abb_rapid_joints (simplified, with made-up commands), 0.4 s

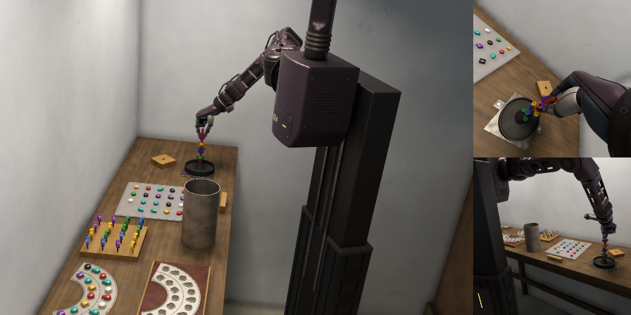R joints 77 120 -130 95 9 6 79, 164 -573 1007, 5 0 -100, 93 -36 4, 2, tips 13 29 105, 14 50 106, 5 37 58, -8 34 51, -18 34 46. Torso joints 861. Base. Camera 683 1199 1740, -32 -86 -41, -95 31 10
MoveAbsJ [76.9,120.1,-129.8,94.8,8.8,6.2,79.4], v10, fine, tool0;
g_MoveTo 1.9;
Set_thumb [12.7,29.0,105.1];
Set_index [13.5,50.3,106.1];
Set_middle [5.2,36.9,57.5];
Set_ring [-8.3,34.3,51.0];
Set_little [-18.2,33.9,46.1];
Set_torso [860.7];
Set_base [0.0,0.0,0.0];

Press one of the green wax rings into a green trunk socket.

g_MoveTo 12.8;
Set_thumb [12.6,21.1,105.0];
Set_index [12.6,56.9,105.4];
Set_middle [5.2,35.9,60.5];
Set_ring [-8.3,34.3,53.0];
Set_little [-18.2,32.9,48.1];
Set_base [-0.2,-0.1,0.0];
